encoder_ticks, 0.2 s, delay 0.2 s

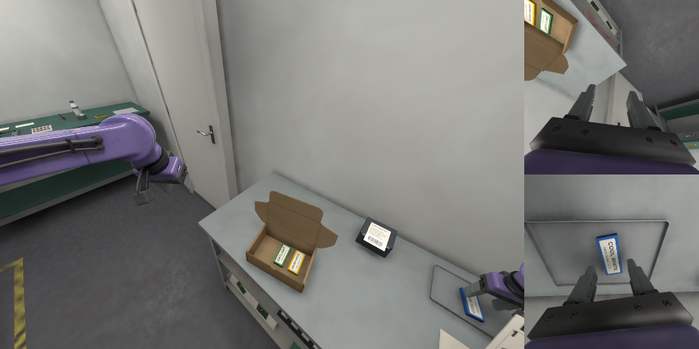R joints 74 109 78 82 -64 -65 26, 276 -728 64, 12 -9 -99, 61 79 0, 55. L joints 154 39 42 105 -38 -75 57, 533 190 383, 37 -7 -93, 17 98 0, 57. Torso joints 833. Base. Camera 138 -9 713, 80 -8 -60, -10 -100 0
2886,3292,2940,2978,1324,1311,2339,55,3802,2491,2522,3248,1618,1194,2696,57,833,0,0,2048

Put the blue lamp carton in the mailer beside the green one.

2880,3212,2862,2892,1362,1371,2293,36,3803,2493,2521,3249,1618,1194,2697,57,833,0,0,2048
